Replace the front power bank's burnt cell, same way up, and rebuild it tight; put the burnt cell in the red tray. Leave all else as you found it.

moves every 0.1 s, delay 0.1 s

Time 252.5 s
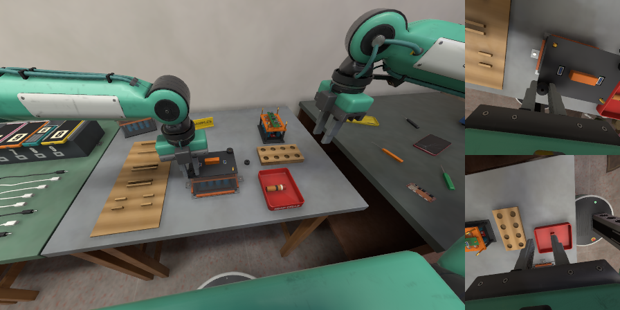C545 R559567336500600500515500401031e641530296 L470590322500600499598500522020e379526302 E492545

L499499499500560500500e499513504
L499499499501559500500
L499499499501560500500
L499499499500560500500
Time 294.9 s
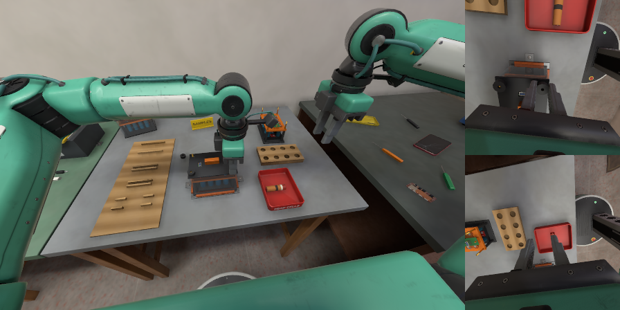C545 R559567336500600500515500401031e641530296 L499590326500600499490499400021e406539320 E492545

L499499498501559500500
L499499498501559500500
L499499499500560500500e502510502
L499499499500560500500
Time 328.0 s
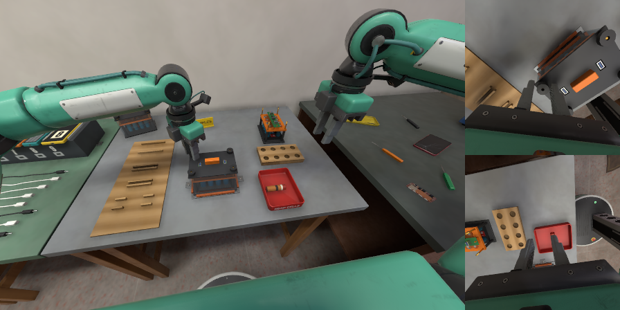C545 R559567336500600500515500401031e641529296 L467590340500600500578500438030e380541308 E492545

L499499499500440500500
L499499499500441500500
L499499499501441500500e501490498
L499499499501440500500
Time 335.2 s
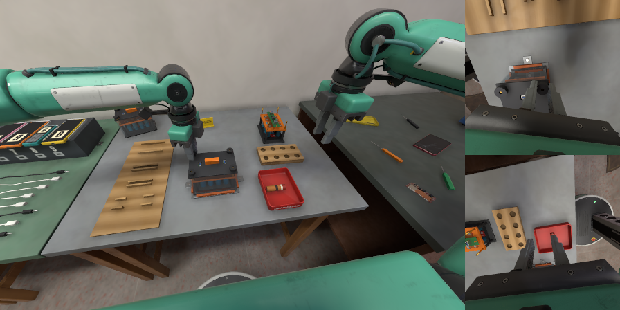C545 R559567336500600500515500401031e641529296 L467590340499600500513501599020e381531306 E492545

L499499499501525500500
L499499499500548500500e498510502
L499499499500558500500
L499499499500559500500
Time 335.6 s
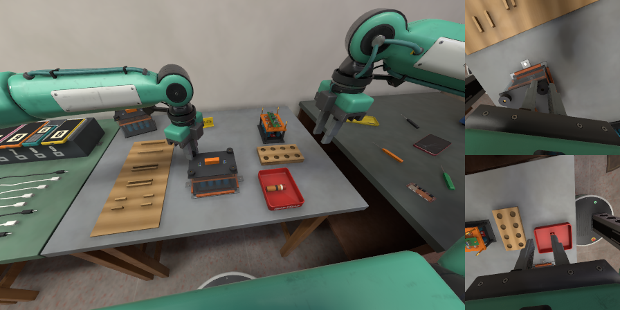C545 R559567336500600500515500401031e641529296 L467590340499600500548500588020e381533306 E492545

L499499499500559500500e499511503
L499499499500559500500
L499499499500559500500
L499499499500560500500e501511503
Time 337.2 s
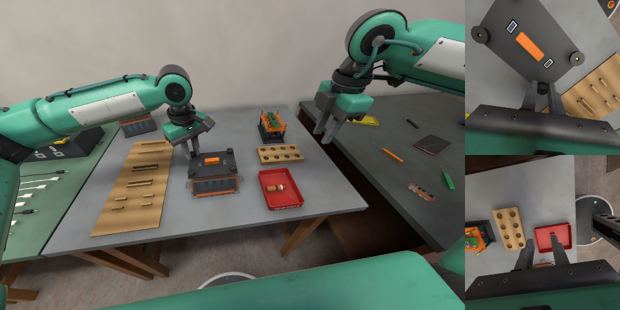C545 R559567336500600500515500401031e641529296 L467591340500600499426499432020e381549310 E492545

L499499499500560500500e502507502
L499499499500560500500
L499499499500560500500
L499499499500555500500e501505501
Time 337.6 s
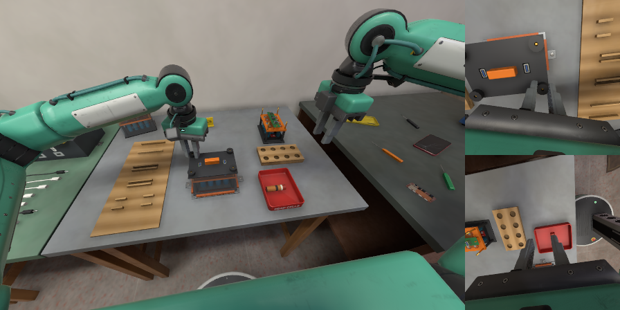C545 R559567336500600500515500401031e641529296 L467591340499600499404500527020e381552310 E492545

L499499499500535500500
hold
hold
L499499499500500500500
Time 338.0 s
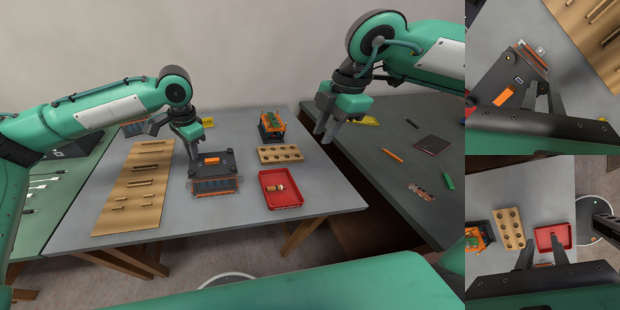C545 R559567336500600500515500401031e641529296 L467591340499600500431500572020e381554310 E492545

hold
L499499499500500500510
hold
hold
hold
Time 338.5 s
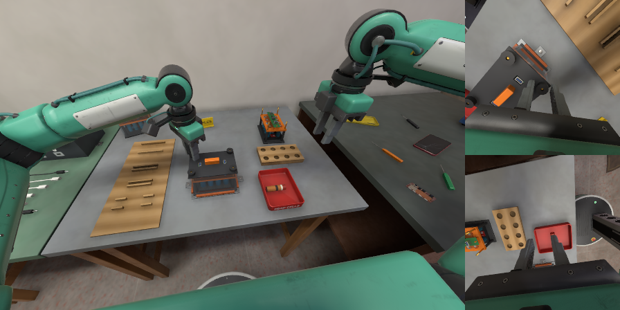C545 R559567336500600500515500401031e641529296 L467591340499600499431500572030e381554310 E492545

L499499499500496500500
L499499499500475500500
L499500499500453500500
L500500499500442500500e499493499
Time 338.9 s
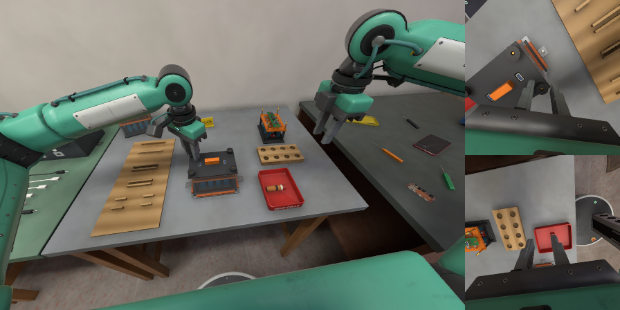C545 R559567336500600500515500401031e641529296 L467591340499600499415500552030e381554310 E492545

L500499499500441500500
L499499498500441500500
L499499499500440500500e500494499
L499499499501440500500
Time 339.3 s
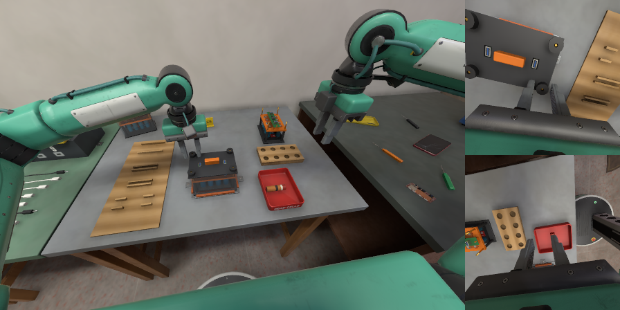C545 R559567336500600500515500401031e641529296 L467591340500600498405499467030e381551310 E492545

L500499499501440500500
L500499498500441500500e500493499
L499499499500440499500
L499499499500440499500e499492498
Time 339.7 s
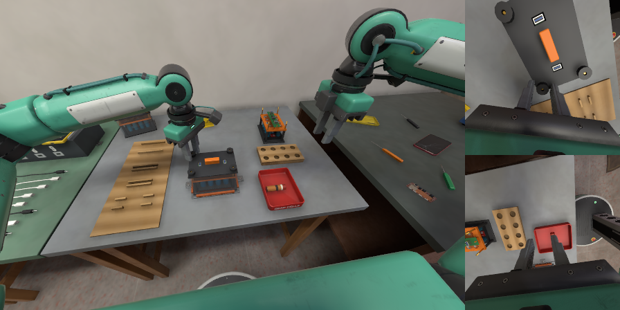C545 R559566336500600500515500401031e641529296 L467590340500600499467499406030e381547309 E492545

L500499499500440500500
L500499499500440500500
L500500499500440500500e499492498
L499499499500441500500
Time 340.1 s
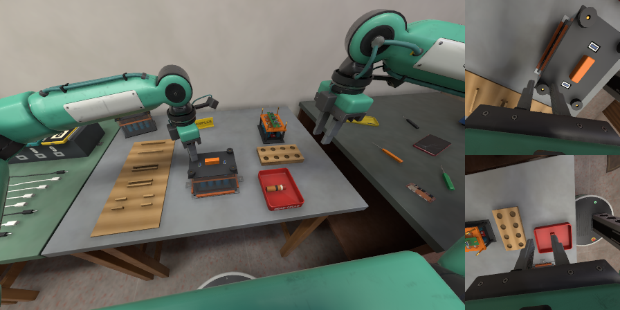C545 R559567336500600500515500401031e641529296 L467591340500600499544499410030e380545309 E492545

L499499499500440500500
L499499499501440499500e501491498
L499499499501441499500
L499499498500441500500e501489498
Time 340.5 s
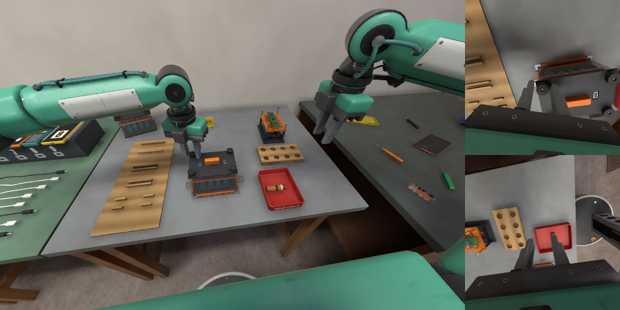C545 R559567336500600500515500401031e641529296 L467591340500600500599500490030e380540307 E492545

L500500498500441500500
L500499499500441500500
L499499499500441499500e501489497
L499499499501440499500
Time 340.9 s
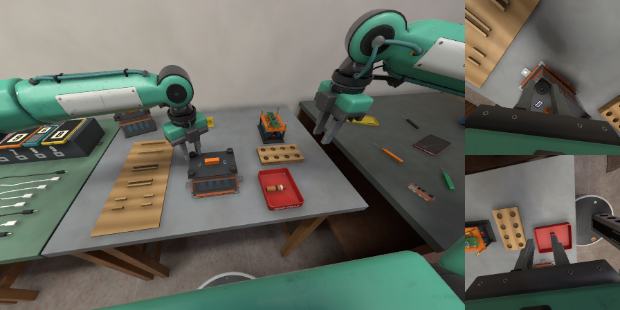C545 R559567336500600500515500401031e641529296 L467591340499600500571501571030e380536307 E492545

L499499499501444500470
L499499499500465500500
hold
L499499499500498500500
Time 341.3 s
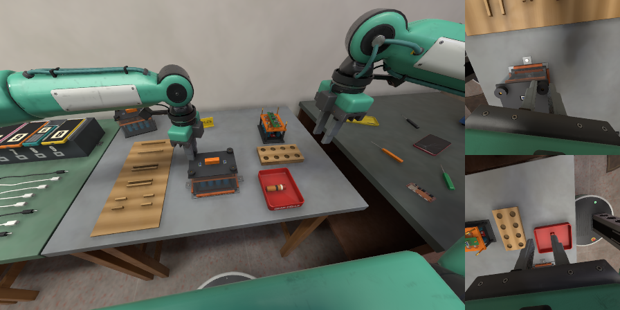C545 R559567336500600500515500401031e641529296 L467591340499600500513500599020e381531306 E492545

L499499499500504500500
L499499499500525500500e500503501
L499499499500547500500
L499499499500557500500
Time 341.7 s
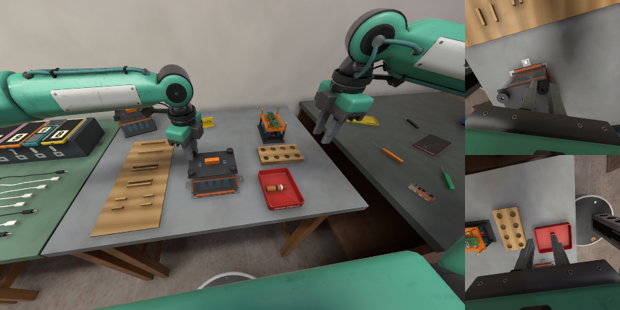C545 R559567336500600500515500401031e641529296 L467590340499600500537500593020e381532306 E492545

L499499499500560500500e499512503
L499499499500561500500
L499499499500560500500
L499499499500560501500e500510503
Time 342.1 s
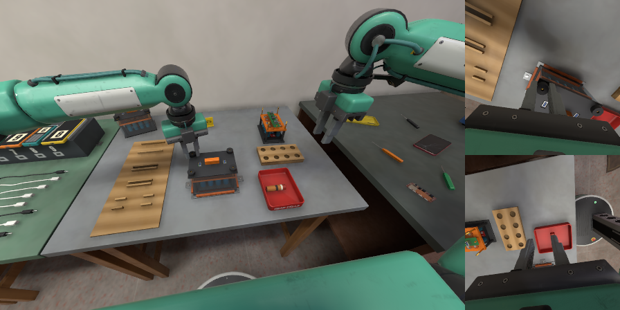C545 R559567336500600500515500401031e641529296 L467590340500600500596500528020e380537307 E492545

L499499499500559501500
L499499499500559501500
L499499499500559501500e501509503
L499499499500560500500
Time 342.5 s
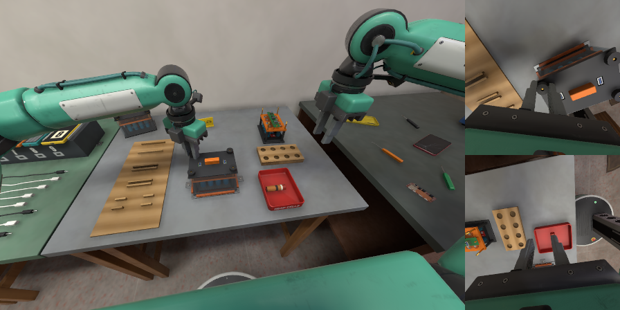C545 R559567336500600500515500401031e641529296 L467591340501600500583499444020e380542308 E492545

L499499499500561500500
L499499499500560501500e503506503
L499499499500559500500
L499499499500559500500
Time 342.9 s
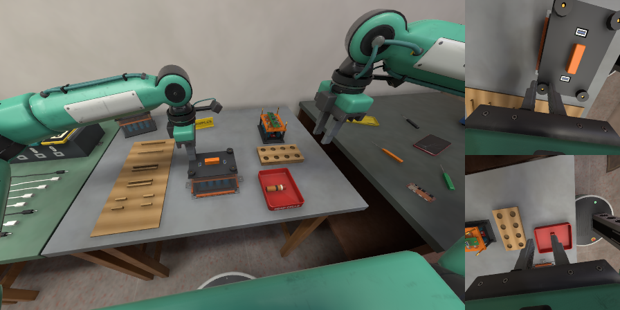C545 R559567336500600500515500401031e641529296 L467591340500600499506499400020e380546309 E492545

L499499499500559500500e501508502
L499499499500559500500
L499499499500560500500
L499499499500559500500e502506502
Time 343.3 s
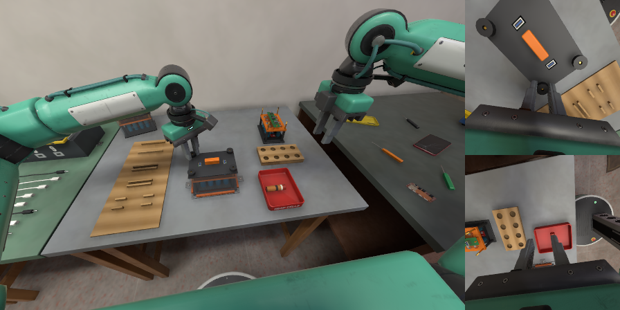C545 R559567336500600500515500401031e641529296 L467591340500600499426499432020e380549309 E492545

L499499499500560501500
L499499499500561501500
L499499499500560500500e500507501
L499500499500560500500
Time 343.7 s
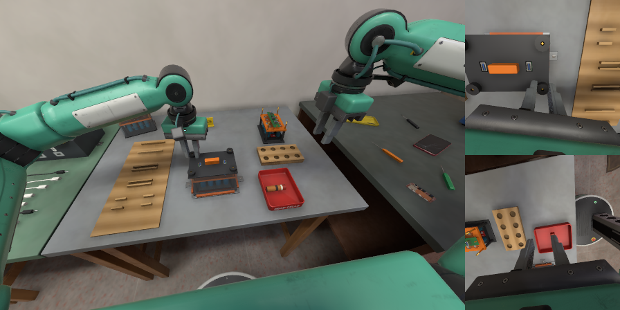C545 R559567336500600500515500401031e641529296 L467591340499600499401499515020e381552310 E492545

L499500499500557500500
L499500499500536500500
L499500499500514500500
hold
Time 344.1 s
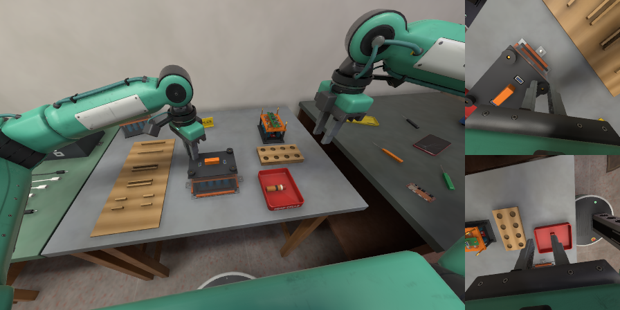C545 R559567336500600500515500401031e641529296 L467591340499600499430500572020e381555311 E492545

hold
L498499499500515500500e501497500
L498499499500527500500
L498499499501521500500
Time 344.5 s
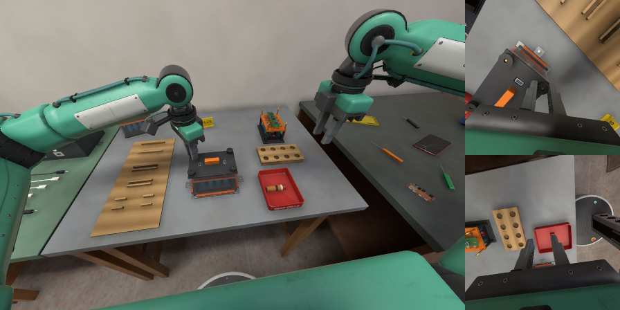C545 R559567336500600500515500401031e641529296 L467591340499600499441500581020e381554311 E492545

hold
hold
L499499499500502501514
hold
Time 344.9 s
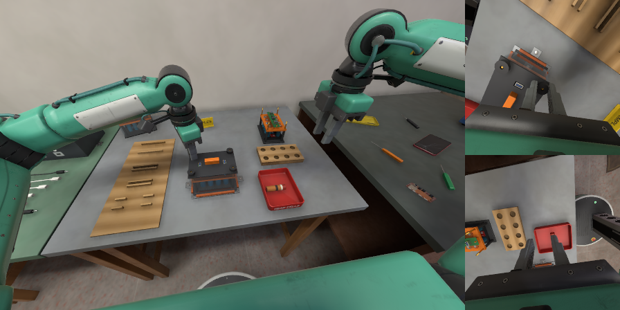C545 R559567336500600500515500401031e641529296 L467591340499600499451500587020e381554310 E492545

hold
L499499499
L499498499500499500500
L499492499500493499500
L498484498501485499500
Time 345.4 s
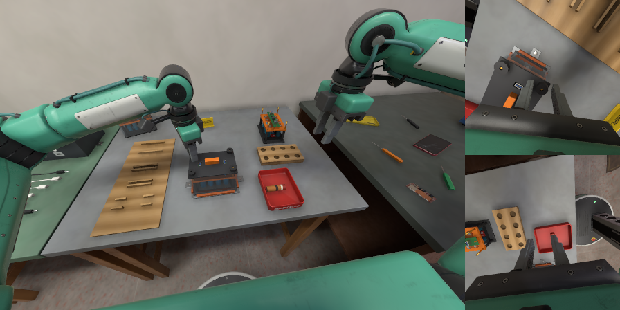C545 R559567336500600500515500401031e641529296 L467591340499600499451500587034e382554311 E492545

L490479494501476500500e491475491
L480478490500468500500e482469483
L467477485500459500500e472477475
L458478481500454499500e467488470
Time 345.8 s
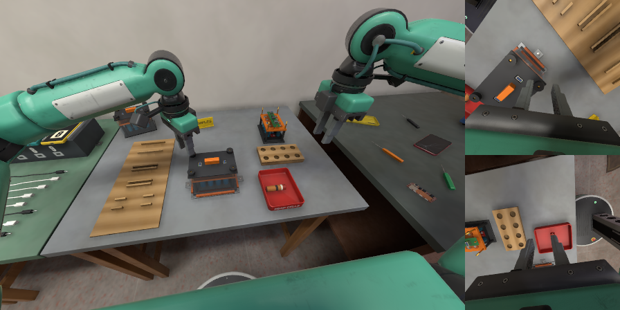C545 R559567336500600500514500401031e641529295 L464584339499600500429499571034e377545306 E492545

L457479481500454499500e466490467
L462482482500459500500e472490469
L473487487500470500500e481493477
L483491492500481500500
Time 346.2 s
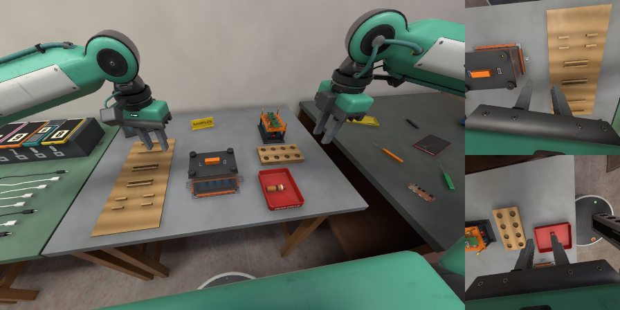C545 R559567336500600500515500401031e641529296 L446574331500600500400500505034e364540293 E492545

L491495496500490500500
L497498498
hold
hold
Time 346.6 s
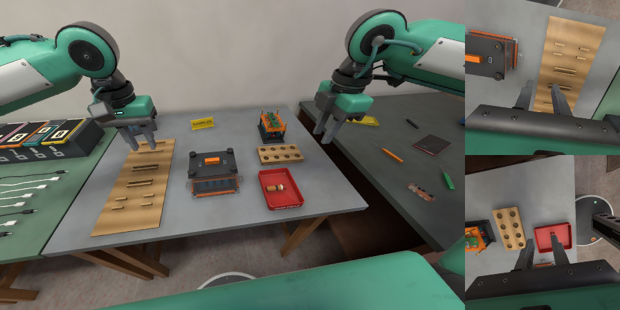C545 R559567336500600500515500401031e641529296 L441572329500600500401500487034e360539288 E492545

hold
hold
hold
hold
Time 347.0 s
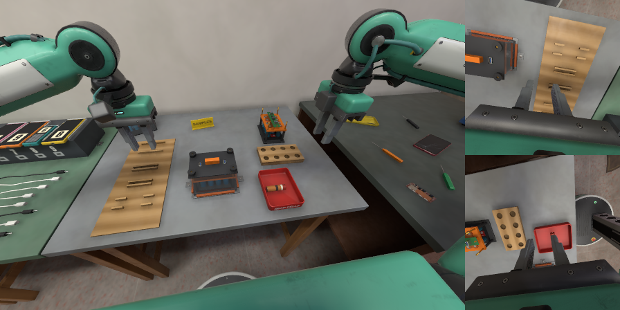C545 R559567336500600500515500401031e641529296 L441572329500600500401500487034e360539288 E492545

hold
hold
hold
hold
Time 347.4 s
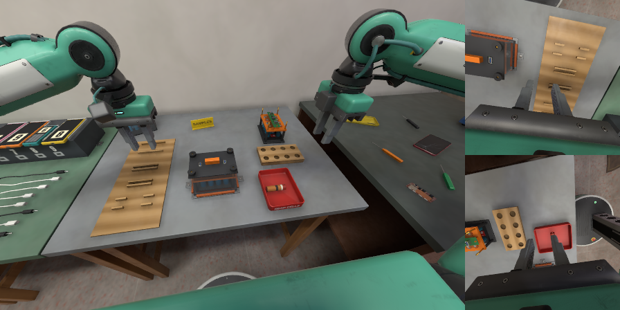C545 R559567336500600500515500401031e641529296 L441572329500600500401500487034e360539289 E492545

done
